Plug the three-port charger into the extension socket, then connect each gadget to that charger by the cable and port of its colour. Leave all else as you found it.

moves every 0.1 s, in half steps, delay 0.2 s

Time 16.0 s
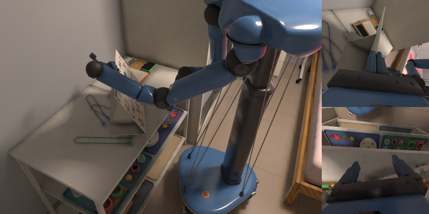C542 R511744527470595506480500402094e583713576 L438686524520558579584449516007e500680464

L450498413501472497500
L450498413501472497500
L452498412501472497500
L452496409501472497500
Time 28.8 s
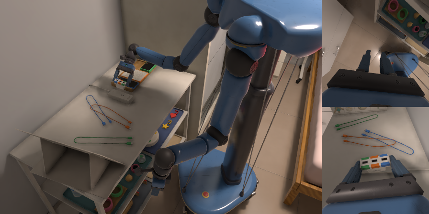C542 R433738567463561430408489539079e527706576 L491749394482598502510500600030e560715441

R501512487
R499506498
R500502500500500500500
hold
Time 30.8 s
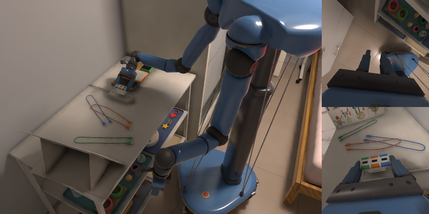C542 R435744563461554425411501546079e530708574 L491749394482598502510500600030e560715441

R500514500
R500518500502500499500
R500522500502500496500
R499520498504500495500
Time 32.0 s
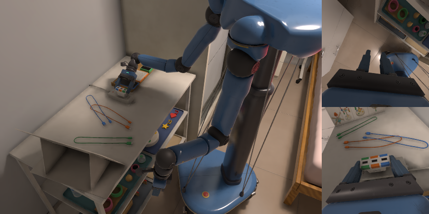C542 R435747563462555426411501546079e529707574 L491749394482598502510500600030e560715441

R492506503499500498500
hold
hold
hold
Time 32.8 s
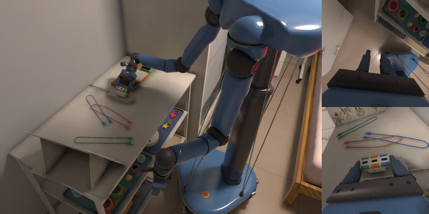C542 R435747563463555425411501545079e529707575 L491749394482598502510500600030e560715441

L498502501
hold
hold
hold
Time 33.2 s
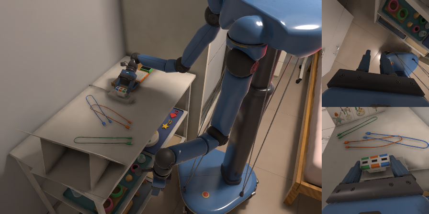C542 R435747563463555425411501545079e529707574 L491749394482598502510500600030e560715441

R498500501500500500500
hold
hold
hold
R500498500
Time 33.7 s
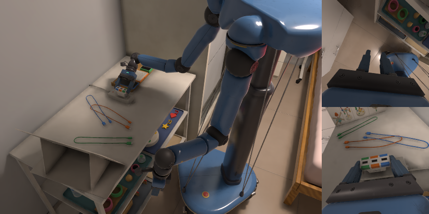C542 R435747563463555425411501545079e529707574 L491749394482598502510500600030e560715441

hold
hold
hold
R500500500500500500513
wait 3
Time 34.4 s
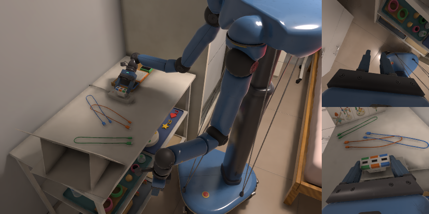C542 R435747563463555425411501545079e529707574 L491749394482598502510500600030e560715441

hold
hold
R502498503
R504490514500502500500
R509482525
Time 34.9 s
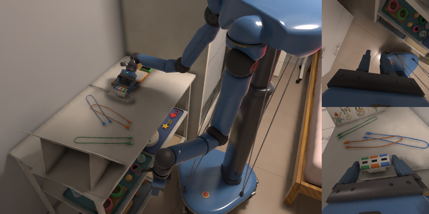C542 R435747563463555425411501545092e529707574 L491750394482598502510500600030e560715441

R522476531501500502500
R538472526501498502500
R558470506501494502500
R575472484502492503500
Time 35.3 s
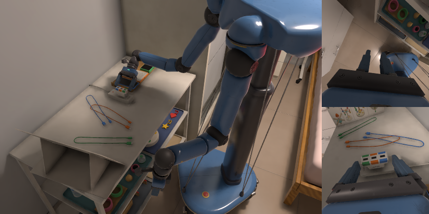C542 R437744568462555426411501546092e531708575 L491750394482598502510500600030e560715441

R584480461502490503500
R589486442503484501500
R592490425501480497500
R598496415498478497500
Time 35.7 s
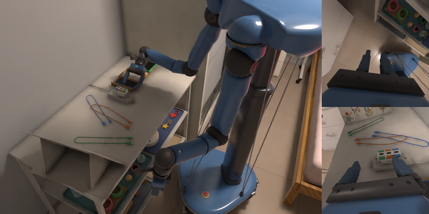C542 R452738565464555425409498542092e543713571 L491750394482598502510500600030e560715441

R599500409498476497500
R595502407498476497500
R595502407498476494500
R595504407497476495500
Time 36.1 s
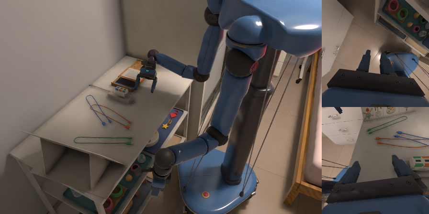C542 R473737548477556421404500527092e558716561 L491750394482598502510500600030e560715441

R598504408496476498500
R598504412496478498500
R596502420493482500500
R595502426488486500500
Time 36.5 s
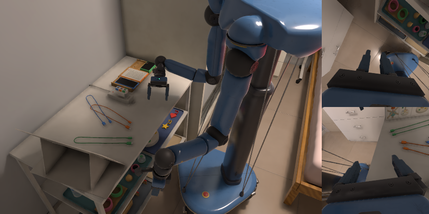C542 R494738528493556417401503510092e575716556 L491750394482598502510500600030e560715441

R598500431485492502500
R598498438482496505500
R582496453482500505500
R559498470485502502500
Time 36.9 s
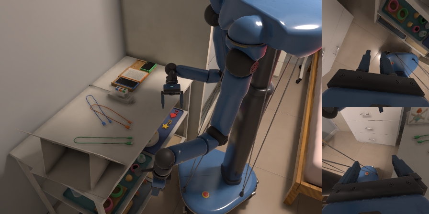C542 R516738511502550413400502499092e594711556 L491750394482598502510500600030e560715441

R533500484
R513500494
R503500498
hold
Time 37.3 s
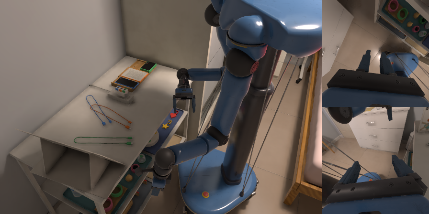C542 R529738504500541409400500500092e608705559 L491749394482598502510500600030e560715441

hold
hold
B500499497
B501498488
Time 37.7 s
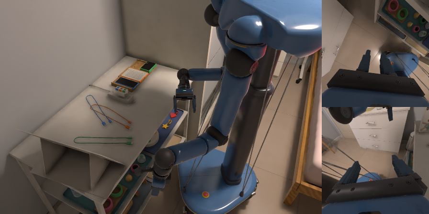C542 R530738504500541409400500500092e609705559 L491750394482598502510500600030e560715441

B501495476
B502492465
B502490455
R499500503498502501500 B502489446
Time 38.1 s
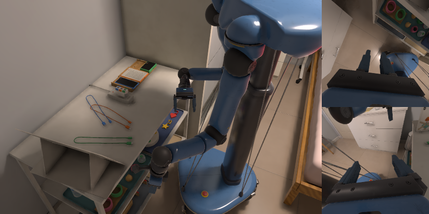C542 R529738507497541409400500503092e610705560 L486750398482598503514500599030e557715443

B502487437
R501498502500500500500 B503485431
R501498502 B503485427
B503484425
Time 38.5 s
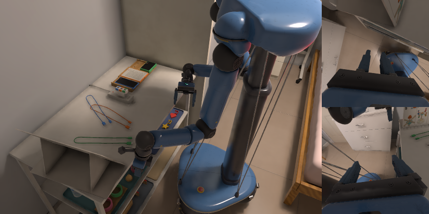C542 R529738521481541411402500520092e618705560 L469750421483598506529500596030e547715454

B503484424
B503484425
B502485427
B502486432
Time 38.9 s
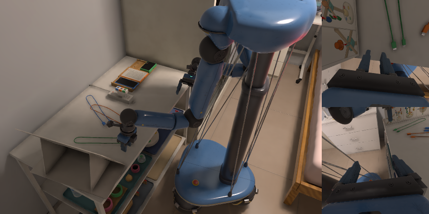C542 R533738541462541417409500542092e628705559 L452750457485598509550500586030e535715472

B502487439
B503489447
R499500498 B502491456
B502493466
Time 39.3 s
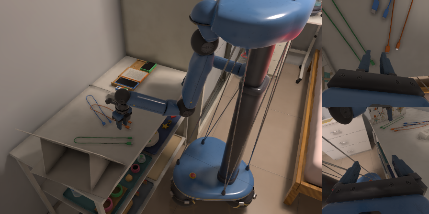C542 R540738558445541427420500560092e637705555 L444749493487598512567500574030e528715490

B501495477
B501498489
hold
hold
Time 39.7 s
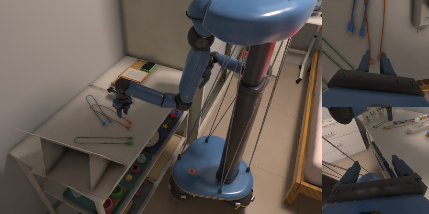C542 R545738567438541433427500568092e641705553 L442750513488598513575500566030e525715500

hold
hold
hold
L480504498496500498500
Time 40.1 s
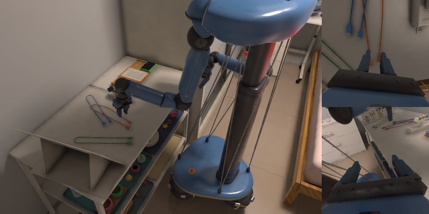C542 R545738566438541434427500568092e641705553 L442750513488598514575500566030e525715500

L456510497491500494500
L440514498489500490500
L432516498488500489500
L439518496487500491500
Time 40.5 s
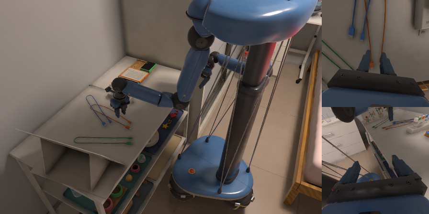C542 R546738567437541433427500568092e642705553 L438751513491599511575500566030e520714501

L451520498489500493500
L468520499492500495500
L480516498496500498500
L492512498499500498500
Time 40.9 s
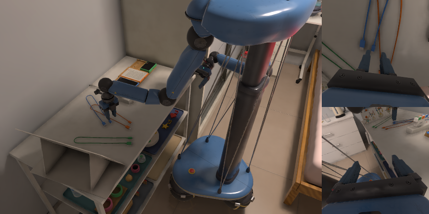C542 R545738567438541434427500569092e641705553 L424755512498600502575500566030e504709503

L497508499
hold
hold
hold
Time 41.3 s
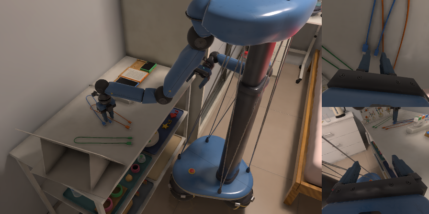C542 R546738567438541433427500568092e642705553 L422758512500600500575500566030e501707504

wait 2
L512514490500508500492
L523526481500514500500
L519526486500510500500
L505522497500506500500
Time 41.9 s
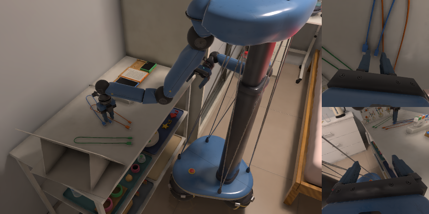C542 R545738567438541433427500568092e641705553 L423759511500600500577500564030e502708503

L494514509
L487504517
L484502520
L487502517
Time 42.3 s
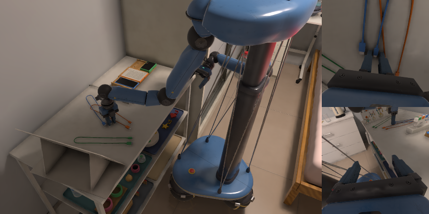C542 R546738567437541434427500568092e641705553 L425764510500600500580500560022e504709503

L493504511
L496504505500500500478
hold
hold
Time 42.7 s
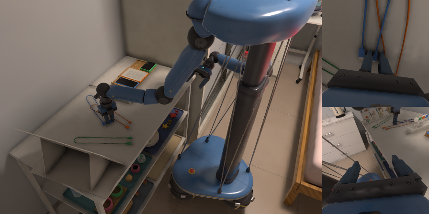C542 R546738567437541433427500568092e641705553 L422764513500600500580500560022e501708504

hold
hold
hold
hold
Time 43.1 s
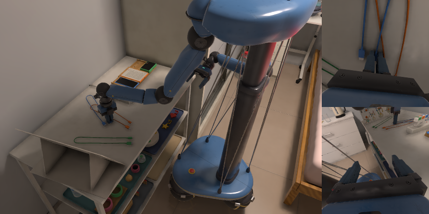C542 R546738567437541434427500569092e642705553 L422764513500600500580500560011e501708504

hold
L498482501
L498458501
L504440507501508502500
L512436516500522504500
L525450532502540506500
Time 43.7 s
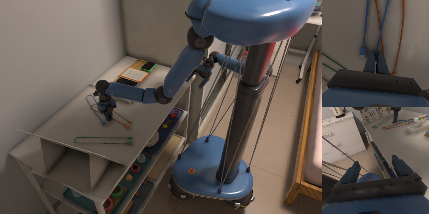C542 R545738567438541433427500569092e641705553 L422758514500600500581500559011e501707504

L537468548501556509500
L548484562501570509500
L555494569502580506500
L562498572502584506500
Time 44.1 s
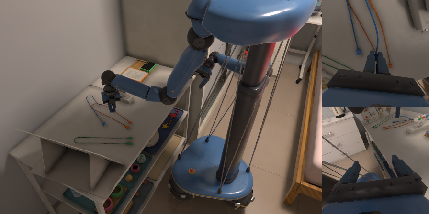C542 R546738567438541433427500568092e641705553 L428749522494600502596506528011e506710506

L563500574500584507500
L564502575499582506500
L562502577498582504500
L560502576497584502500
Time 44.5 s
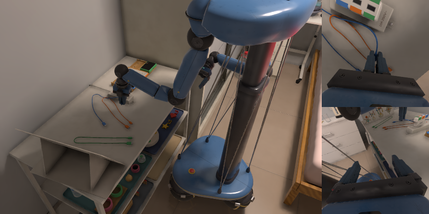C542 R546738567438541433427500568092e642705553 L443748540491599507590511459011e519714508

L556504578495584503500
L550508580495582503500
L544512581494582502500
L538520580493584497500
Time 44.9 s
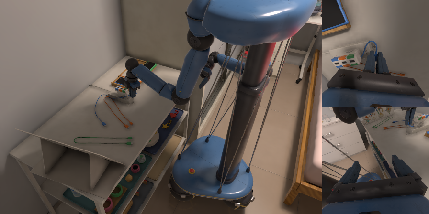C542 R546738567438541433427500568092e642705553 L454749555492599508554511417011e523714509

L533526579491582496500
L525530577491580496500
L516530570493574497500
L506524558496558498500
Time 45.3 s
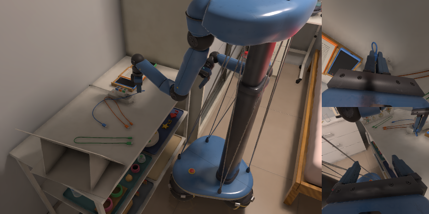C542 R546738567438541434427500568092e642705553 L462754573498600504495504400011e521713516

L498516542497542499500
L493508526497524499500
L492502510
L495498503
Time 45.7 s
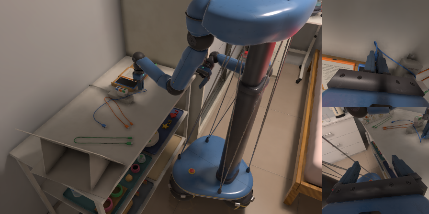C542 R546738567438541433427500569092e642705553 L463759584500600500456500410011e517710524

hold
hold
L500500500
hold
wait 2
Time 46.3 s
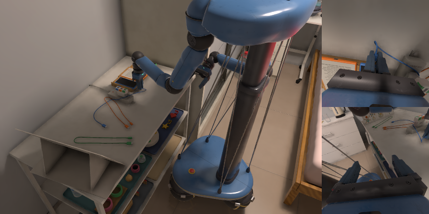C542 R546738567438541433427500568092e642705553 L462759585500600500455500411011e515709526

L498498501500502500500
L496496505501504502500
L495494508
L493496507500502500500
L492500505
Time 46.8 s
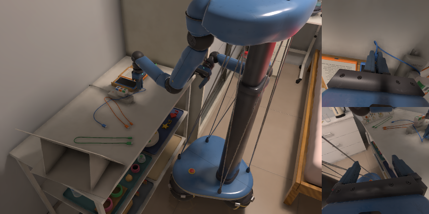C542 R546738567438541433427500568092e641705553 L462759586500600500454500411011e515709526

L492500505
L490500506501500502500
L486500509503500505500
L483498511
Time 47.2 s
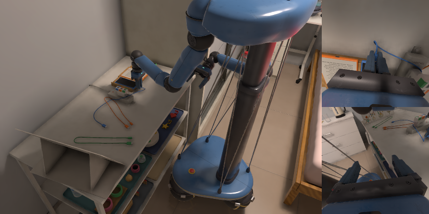C542 R546738567437541434427500568092e641705553 L460758587500600500453500412011e514708528

L480498513504498507500
L476496515
L474496514505500508500
L472494515506500510500
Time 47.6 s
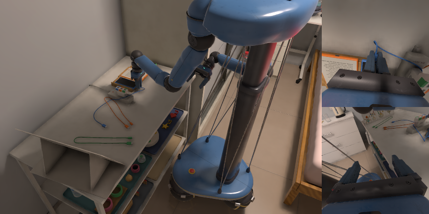C542 R546737566437541434427500568092e642705553 L460758587499600501454500411011e513707528

L470494519
L497504502500500500500
hold
hold
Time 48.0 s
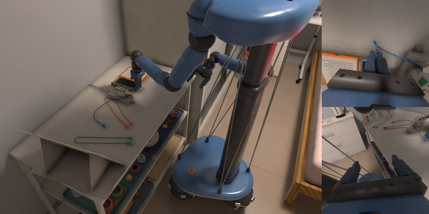C542 R547737566437541434427500568092e642705553 L459758587498600501454500411011e513707529

L495504503500500500500
hold
hold
L497504502
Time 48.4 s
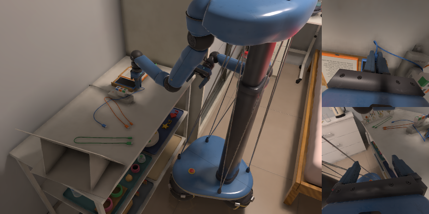C542 R546738567437541434427500568092e641705553 L459758587499600500453500411011e513707528

L498504501
hold
hold
L500500500
